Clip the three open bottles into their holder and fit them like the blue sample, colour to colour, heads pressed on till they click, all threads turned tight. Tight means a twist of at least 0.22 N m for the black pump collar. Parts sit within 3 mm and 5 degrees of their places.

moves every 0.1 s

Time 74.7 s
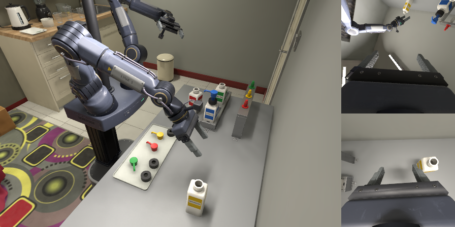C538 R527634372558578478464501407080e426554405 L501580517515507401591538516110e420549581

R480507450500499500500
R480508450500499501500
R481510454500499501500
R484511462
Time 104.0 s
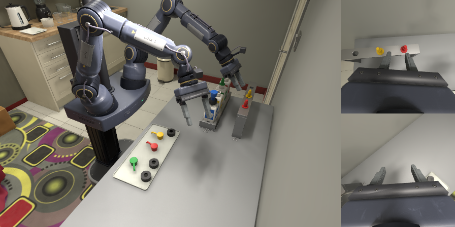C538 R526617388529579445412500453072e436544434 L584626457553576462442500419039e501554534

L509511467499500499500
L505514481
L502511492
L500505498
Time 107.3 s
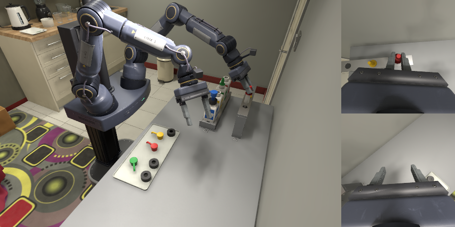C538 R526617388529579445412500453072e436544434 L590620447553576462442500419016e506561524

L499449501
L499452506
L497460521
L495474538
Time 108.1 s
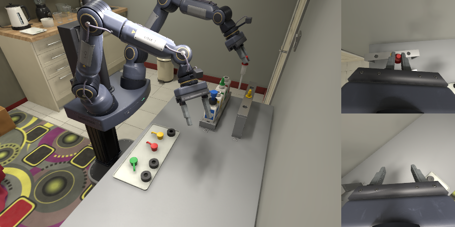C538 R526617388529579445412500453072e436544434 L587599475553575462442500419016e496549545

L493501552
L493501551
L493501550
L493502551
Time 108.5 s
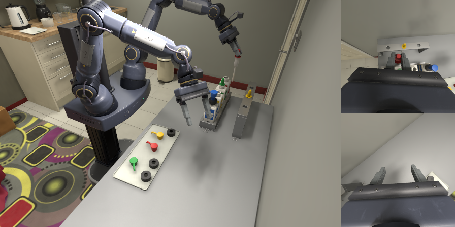C538 R526617388529579445412500453072e437544434 L584599497553575462442500419016e488546558

L493503550
L494504545
L495505534
L496506523
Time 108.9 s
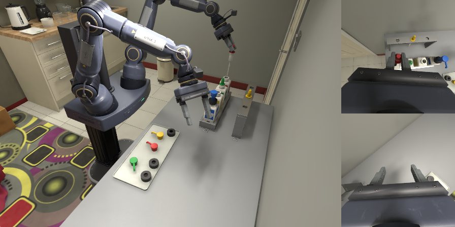C538 R526617388529579445412500453072e437544434 L582601514553575461442500419016e480544566

L498504511
hold
hold
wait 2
L498500499
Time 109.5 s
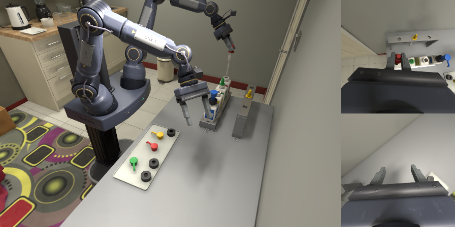C538 R526617388529579445412500453072e437544434 L582601515553576462442500419016e479544567

L498499499
hold
hold
hold
L498511500
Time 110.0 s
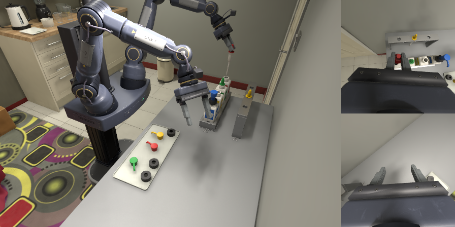C538 R526617388529579445412500453072e437544434 L582601515553576462442500419016e479544567

L498523500
L499536501
L499544501
L499545500
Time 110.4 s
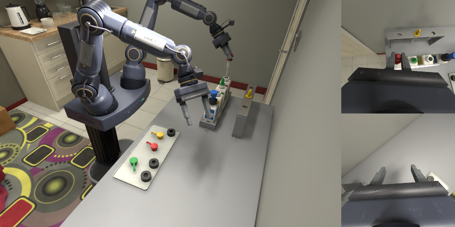C538 R526617388529579445412500453072e437544434 L582615515553576462442500419016e483545567

L499540500
L499534501
L498531500
L498528500
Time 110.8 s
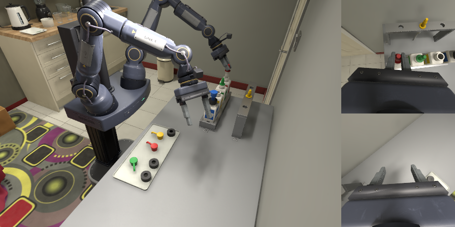C538 R526617388529579445412500453072e437544434 L582630515553576462442500419016e489548567

L499526500
L499520500
L499513500
L498506500
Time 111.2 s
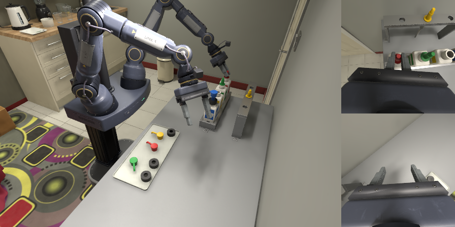C538 R526617388529579445412500453072e437544434 L582639515553576462442500419016e493551567

hold
hold
hold
L499501500500501500520
hold
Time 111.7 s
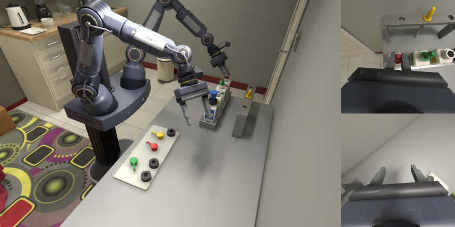C538 R526617388529579445412500453072e437544434 L582639515553575461441500419016e493551567

L499501500500500500500
hold
hold
hold
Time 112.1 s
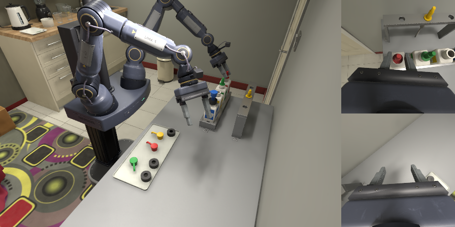C538 R526617388529579445412500453072e437544434 L582640515553576461441500419036e493551567

L498494500
L498485500
L502477492500501500500
L507474478500503501500
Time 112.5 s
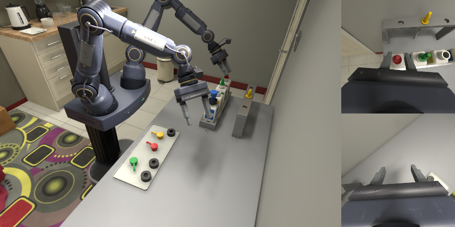C538 R526617388529579445412500453072e437544434 L583634514553575461441500420036e491550567

L512478464501504501503
L515485453501505501500
L517492447501506501500
L518495448501506501500
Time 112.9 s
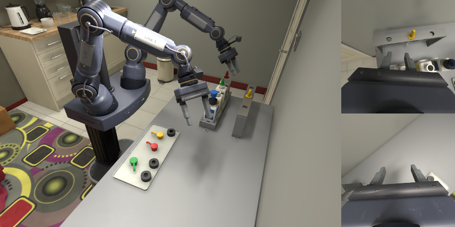C538 R526617388529579445412500453072e437544434 L589627495548577458435500424036e498552557

L517499449501506501500
L516503450501506500500
L512509461501505500500
L507514475
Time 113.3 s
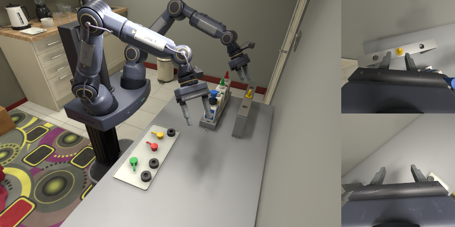C538 R526617388529579445412500453072e436544434 L597628475543579456429500430039e509560544

L503514488500501500500
hold
hold
L499500501
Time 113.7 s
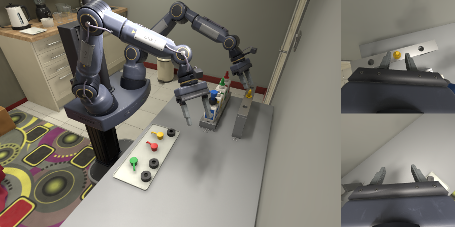C538 R526617388529579445412500453072e436544434 L598631472543579456428500431039e511563541

hold
hold
L503506497
L507513494
L507520493
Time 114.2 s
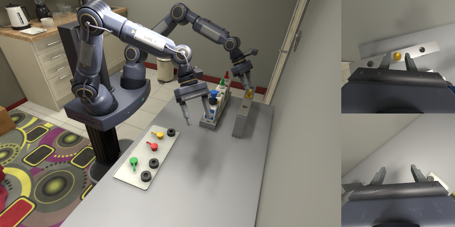C538 R526617388529579445412500453072e436544434 L599634470543579455428500431039e513565540

L505521495500500499485
L502518498
L500512500
L499505500
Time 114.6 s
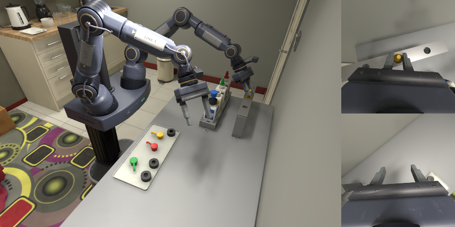C538 R526617388529579445412500453072e436544434 L601641469543578455428500431024e516569538

hold
hold
L499500500500500500476
hold
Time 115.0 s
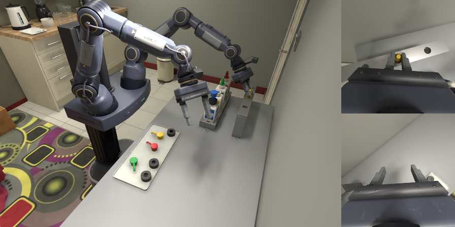C538 R526617388529579445412500453072e436544434 L601642469543579456428500431016e516569538

L499501501
hold
L498499501
L498492500
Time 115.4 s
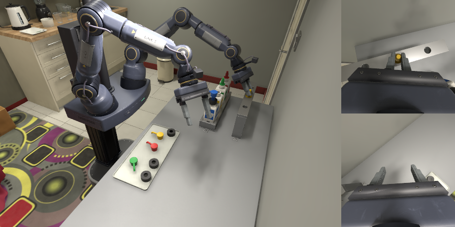C538 R526617388529579445412500453072e436544434 L601641469543579456428500431015e516569538

L499482500
L499469500
L498459500
L499452500
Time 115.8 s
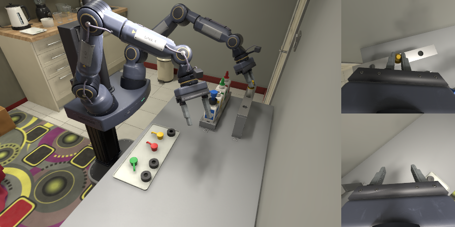C538 R526617388529579445412500453072e436544434 L601626469543579456428500431015e513565539

L499452500
L499450500
L496451500
L489454502
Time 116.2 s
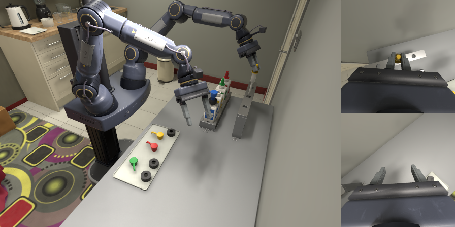C538 R526617388529579445412500453072e436544434 L600605469543579456428500431015e509561538

L479459504
L465473506
L455487508
L451500509e469478526
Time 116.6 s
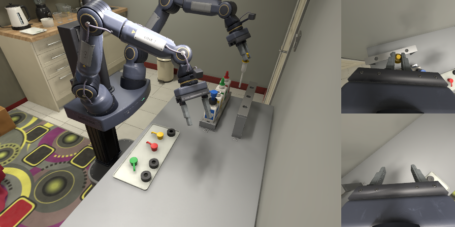C538 R526617388529579445412500453072e436544434 L585595472544578455428501431015e498551544

L452508509
L453511508
L457511507
L467511506
